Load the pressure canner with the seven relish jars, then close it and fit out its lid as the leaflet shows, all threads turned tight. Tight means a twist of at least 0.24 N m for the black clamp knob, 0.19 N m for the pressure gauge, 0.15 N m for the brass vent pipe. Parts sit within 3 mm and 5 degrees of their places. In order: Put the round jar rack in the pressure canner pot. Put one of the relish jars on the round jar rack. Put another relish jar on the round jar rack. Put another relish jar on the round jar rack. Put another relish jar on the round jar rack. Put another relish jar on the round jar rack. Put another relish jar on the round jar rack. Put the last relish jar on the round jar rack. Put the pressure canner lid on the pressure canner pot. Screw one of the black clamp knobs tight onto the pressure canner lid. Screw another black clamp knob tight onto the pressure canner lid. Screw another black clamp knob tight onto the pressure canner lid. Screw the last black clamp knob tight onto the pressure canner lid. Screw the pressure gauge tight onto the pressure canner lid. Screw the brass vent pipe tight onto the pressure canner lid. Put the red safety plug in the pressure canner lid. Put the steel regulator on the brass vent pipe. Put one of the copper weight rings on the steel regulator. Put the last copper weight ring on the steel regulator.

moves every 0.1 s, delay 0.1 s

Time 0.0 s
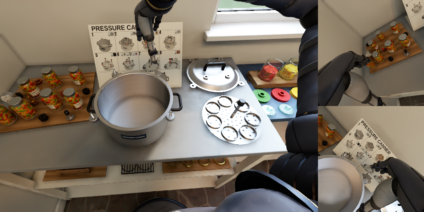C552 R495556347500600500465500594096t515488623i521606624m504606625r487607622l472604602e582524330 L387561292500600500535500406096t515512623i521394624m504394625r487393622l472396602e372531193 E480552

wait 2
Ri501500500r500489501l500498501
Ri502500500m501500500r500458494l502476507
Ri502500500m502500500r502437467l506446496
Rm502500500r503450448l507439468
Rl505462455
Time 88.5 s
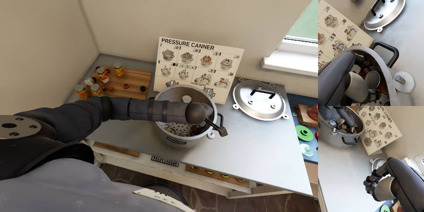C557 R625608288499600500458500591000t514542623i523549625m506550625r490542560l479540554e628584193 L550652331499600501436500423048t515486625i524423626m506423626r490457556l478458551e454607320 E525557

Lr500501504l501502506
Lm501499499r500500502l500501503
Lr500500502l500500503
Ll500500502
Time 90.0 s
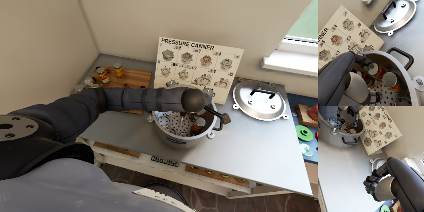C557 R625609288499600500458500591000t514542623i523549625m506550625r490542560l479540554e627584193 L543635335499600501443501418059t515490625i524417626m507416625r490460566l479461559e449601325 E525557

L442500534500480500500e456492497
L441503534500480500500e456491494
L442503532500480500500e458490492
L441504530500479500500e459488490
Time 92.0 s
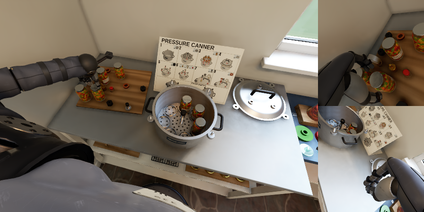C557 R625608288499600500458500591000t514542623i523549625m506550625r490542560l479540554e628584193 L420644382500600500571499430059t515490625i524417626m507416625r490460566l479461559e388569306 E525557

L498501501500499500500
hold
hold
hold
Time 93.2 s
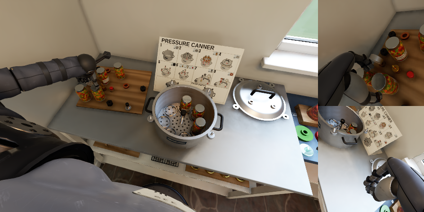C557 R625608288499600500458500591000t514542623i523549625m506550625r490542560l479540554e628584193 L418645382500600500573500432059t515490625i524417626m507416625r490460566l479461559e388570306 E525557

L499516501
L500519500
L500516500e504506502
L500510500
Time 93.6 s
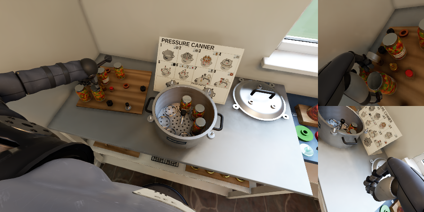C557 R625608288499600500458500591000t514542623i523549625m506550625r490542560l479540554e628584193 L418652383500600499573499432059t515490625i524417626m507416625r490460566l479461559e389573306 E525557

hold
hold
L500499500
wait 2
Lt500495500i500505500m500505500
hold
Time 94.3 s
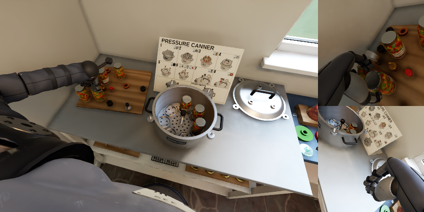C557 R625609288499600500458500591000t514542623i523549625m506550625r490542560l479540554e628584193 L418653383500600500573500432059t515490625i524417626m507416625r490460566l479461559e389574306 E525557

Li500505500m500505500
Lt500496500i500505500m500505500
Lt500496500i500505500m500505500
Lt500496500i500505500m500505500
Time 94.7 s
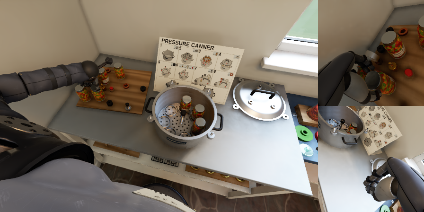C557 R625609288499600500458500591000t514542623i523549625m506550625r490542560l479540554e628584193 L418653383500600500573500432047t515485625i524423626m507422625r490460566l479461559e389574306 E525557

Lt501500500i500505500m500505500
Lt500501500i500506500m500505500
Lt501494499i500503499m500502499
Lt501481497i499506498m500505498r500499498l500500498
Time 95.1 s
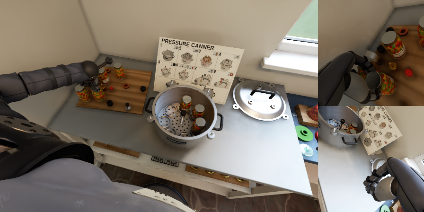C557 R625609288499600500458500591000t514542623i523549625m506550625r490542560l479540554e628584193 L418653383500600500573500432041t515485625i524429626m507428625r490460566l479461559e390574306 E525557

Lt502470493i499510497m499510496r500500497
Lt502470492i498513497m499512496r500500497l501500497
L500495500t502471492i498515497m499514496r500500497
L501486499500501500500r500500497l501499498
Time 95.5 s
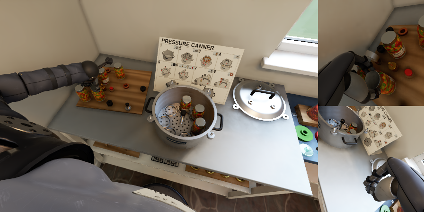C557 R625609288499600500458500591000t514542623i523549625m506550625r490542560l479540554e627584193 L418653383500600500573500432038t515481624i524428625m506427625r490460563l479461556e389574306 E525557

L507478498501505500500i499516496r500500497l500500498
L516477494501510500500r500500497l500500498
L527477488500517500500
L535475485500523500500r500499497l500499498
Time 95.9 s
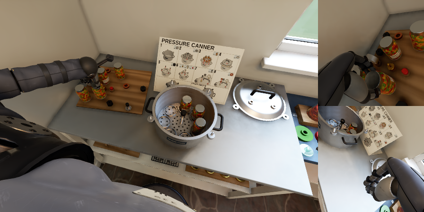C557 R625609287499600500458500591000t514542623i523549625m506550625r490542560l479540554e628584192 L422645381500600500566500425038t514481624i524428625m506428625r490460560l479460554e388569305 E525557

L541474483500527500500
L546473481499530500500
L549472480499532500500t503471492m500514495r500499499l500499499
L549471480500532500500
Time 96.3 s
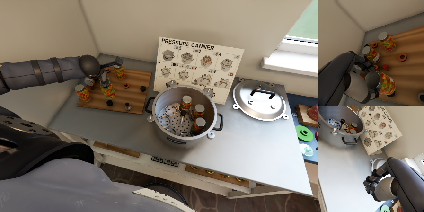C557 R625609288499600500458500591000t514542623i523549625m506550625r490542560l479540554e628584193 L440634374500600500530500405038t514481624i524428625m506428625r490459557l478459552e385563304 E525557

L549471480500532499500
L550471480500532499500r500499499
L550473482500532500500
L550475484500532500500
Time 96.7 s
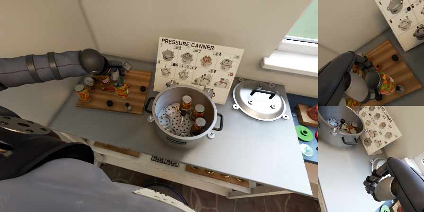C557 R625609288499600500458500591000t514542623i523549625m506550625r490542560l479540554e628584193 L464621364499600500477500403038t514481624i524428625m506428625r490458556l478458551e386562306 E525557

L550477488499532499500
L551479490499533499500
L552481493500533500500e527522525
L553484495500532500500e535521529
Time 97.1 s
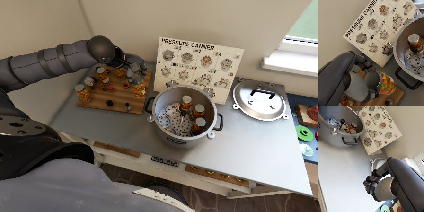C557 R625609288499600500458500591000t514542623i523549625m506550625r490542560l479540554e628584193 L483613360500600500440500420038t514481624i524428625m506428625r490458556l478458551e391569311 E525557

L554486498500532500500
L554488499500532499500
L551498500500531499500
L546514500500528500500
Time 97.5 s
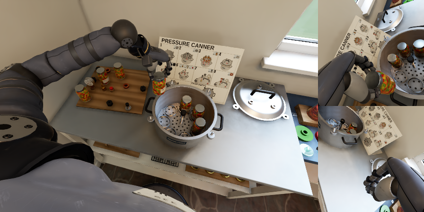C557 R625608287499600500458500591000t514542623i523549625m506550625r490542560l479540554e628584192 L506608360500600500410500456038t514481624i524428625m506428625r490458556l478458551e408577324 E525557

L534533500501521500500
L519550500501512499500
L507559500500505499500
L501558499
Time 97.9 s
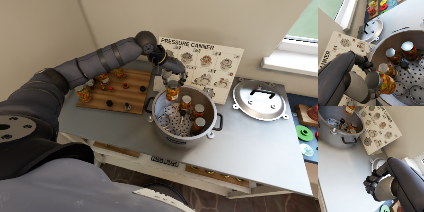C557 R625609287499600500458500591000t514542623i523549625m506550625r490542560l479540554e627584192 L519627360500600499402499482038t514481624i524428625m506428625r490458556l478458551e422588327 E525557

L499548500
L499534499501500500500
L499519500
hold
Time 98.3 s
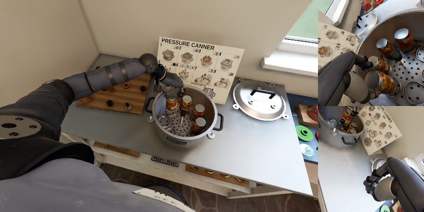C557 R625609287499600500458500591000t514542623i523549625m506550625r490542560l479540554e627584192 L519643360500600500402500482038t514481624i524428625m506428625r490458556l478458551e423594323 E525557

hold
L500498499
hold
hold
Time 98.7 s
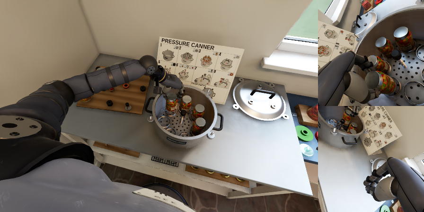C557 R625608288499600500458500591000t514542623i523549625m506550625r490542560l479540554e628584193 L519643360500600500402500482038t514481624i524428625m506428625r490458556l478458551e423594323 E525557

L500506500
L501513500
L500516499
L500514499
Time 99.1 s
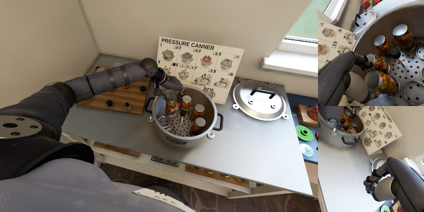C557 R625609288499600500458500591000t514542623i523549625m506550625r490542560l479540554e627584193 L519648360500600500402500482038t514481624i524428625m506428625r490458556l478458551e424595322 E525557

L500511500
L500509500t504471492i497516496r499499499l500500499
hold
L500501499
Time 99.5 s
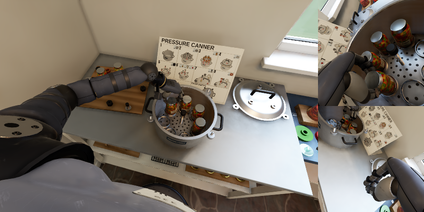C557 R625608288499600500458500591000t514542623i523549625m506550625r490542560l479540554e628584193 L519652360500600500402500482038t515481624i524428625m506428625r490457556l478458551e425597322 E525557

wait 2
L500500500t501485497i499508498m500507498
Lt499500500i500501500m500501500
Lt500501500i500498500m500499500
Lt500502500i500497500m500497500
Lt500503500i500496500m500496500
Lt500506500i500492500m500492500r500501502l500501501
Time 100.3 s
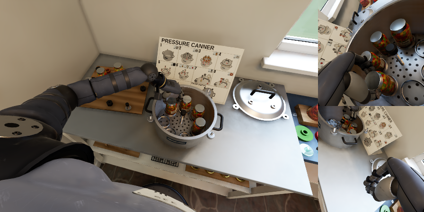C557 R625609288499600500458500591000t514542623i523549625m506550625r490542560l479540554e628584193 L519652360500600500402500482044t515485625i523426625m506425625r490457555l478458550e425597322 E525557

Lt500506500i500492500m500492500r500502506l501502505
Lt500504500r500501504l501501504
Lt500501500r501503504l501502504
Lr500501505l501501504
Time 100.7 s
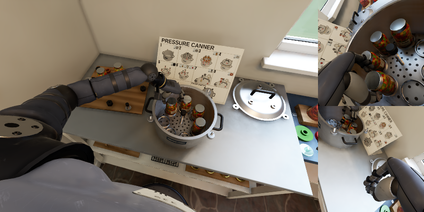C557 R625609288499600500458500591000t514542623i523549625m506550625r490542560l479540554e628584193 L519652360500600500402500482057t515490625i523418626m506417625r490459560l478460554e425597322 E525557

Ll501500504
Lr500499503
Lr500500502l500500502
hold
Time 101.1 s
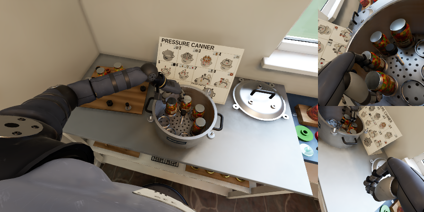C557 R625608288499600500458500591000t514542623i523549625m506550625r490542560l479540554e628584193 L519652360500600500402500482058t515490625i523417625m506417625r490460566l479461560e425597322 E525557

hold
L499490500l500500501
L498477501500499500500
L492461504500497500500
L481454508500494500500l500500499
